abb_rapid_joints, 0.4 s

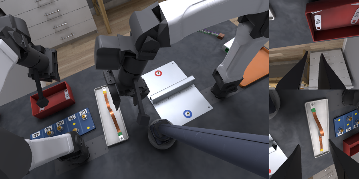R joints 78 6 95 58 91 79, 101 79 150, 10 35 -93, 0 94 35, 60. L joints 5 -17 117 54 90 -15, 322 288 135, 43 -4 -90, 31 94 11, 27. Camera -98 88 583, 48 -11 -87, -39 -92 -10
T_ROB_R: MoveAbsJ [78.0,5.6,95.0,58.1,91.4,79.0], vmax, fine, tool0;
T_ROB_R: g_MoveTo 59.7;
T_ROB_L: MoveAbsJ [4.9,-17.0,117.1,54.3,89.8,-14.7], vmax, fine, tool0;
T_ROB_L: g_MoveTo 26.9;

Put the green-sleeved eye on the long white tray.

T_ROB_R: MoveAbsJ [77.8,5.5,95.0,58.0,91.4,78.9], vmax, fine, tool0;
